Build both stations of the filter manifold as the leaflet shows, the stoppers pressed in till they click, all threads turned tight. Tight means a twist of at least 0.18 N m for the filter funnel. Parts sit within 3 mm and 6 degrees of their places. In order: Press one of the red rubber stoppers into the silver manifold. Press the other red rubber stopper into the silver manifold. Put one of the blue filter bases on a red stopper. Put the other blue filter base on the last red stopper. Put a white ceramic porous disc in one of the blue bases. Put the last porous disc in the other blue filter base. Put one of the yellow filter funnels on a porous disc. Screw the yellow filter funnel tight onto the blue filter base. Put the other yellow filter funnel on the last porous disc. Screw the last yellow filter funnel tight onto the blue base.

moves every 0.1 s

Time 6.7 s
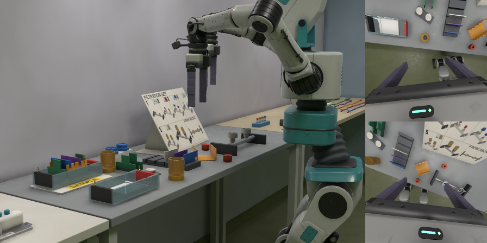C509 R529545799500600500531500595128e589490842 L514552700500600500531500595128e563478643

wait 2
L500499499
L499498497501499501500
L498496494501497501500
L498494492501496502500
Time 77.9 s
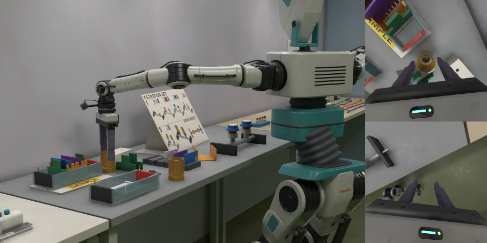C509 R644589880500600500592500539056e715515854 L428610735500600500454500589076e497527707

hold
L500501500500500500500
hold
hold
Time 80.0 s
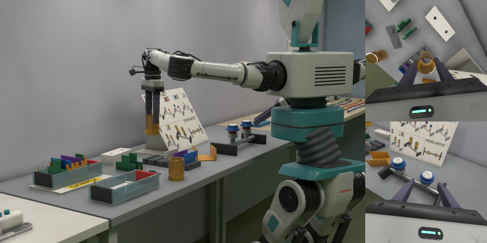C509 R587593857420557515519500598078e712530857 L472580772499600500455500589057e499519702

L551498542
L551499543
L551499543
L551498543e500483540
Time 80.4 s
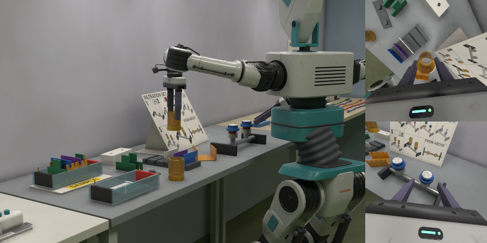C509 R587593857419557515519500598078e712530857 L492579788499600500454500589057e497513715

L551498542
L550497542
L550498542
L550497542e513487550
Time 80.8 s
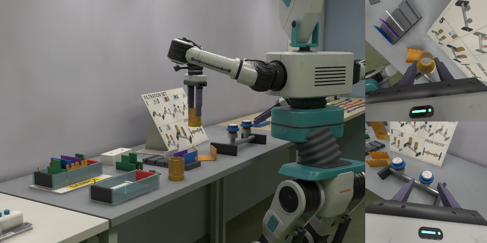C509 R587593857420557515519500598078e712530857 L516577809499600500454500589057e499506736

L550497542e517487550
L550497541e521490550
L550497541e525494549
L549497542e529496548
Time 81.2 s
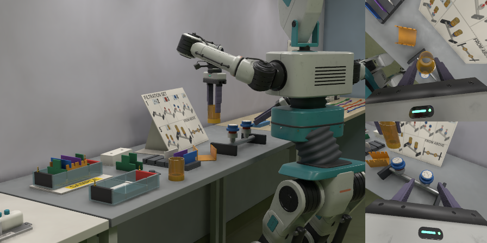C509 R587593857420557515519500598078e712530857 L536576825500600499454500589057e509502759

L549497542e534497547
L550497541e538499545
L549497541e541502542
L545497539e542504537
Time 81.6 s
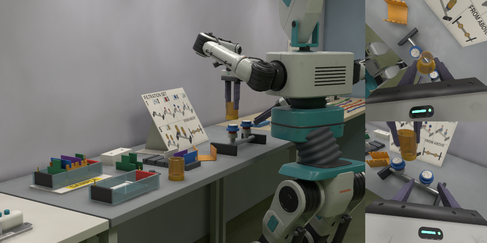C509 R587593857420557515519500598078e712530857 L560575845500600499454501589057e526501779

L540498534e541506532
L529498525
L517499516
L507499508
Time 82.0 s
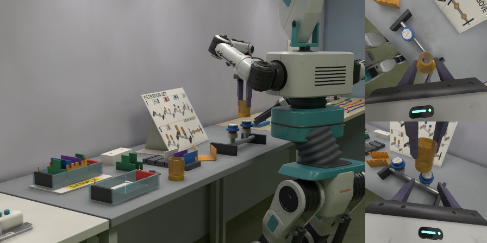C509 R587593857420557515519500598078e712530857 L574574857500600500454500589057e540504790

hold
hold
hold
hold
